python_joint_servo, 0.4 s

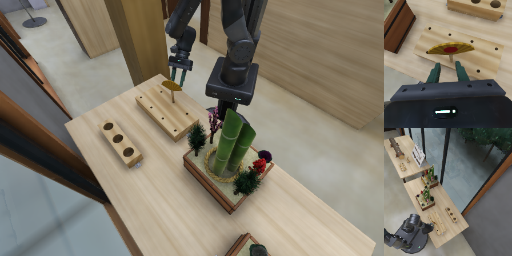R joints 70 27 120 67 39 56, 260 -256 160, 62 -2 -79, -5 -100 -2, 37. Torso joints 452. Camera 880 37 736, -55 -19 -82, -33 95 0
arm.servo_j([1.226, 0.475, 2.088, 1.172, 0.672, 0.984])
arm.gripper.move(0.037)
torso.move(0.452)

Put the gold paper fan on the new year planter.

arm.servo_j([1.218, 0.526, 2.063, 1.223, 0.648, 0.927])
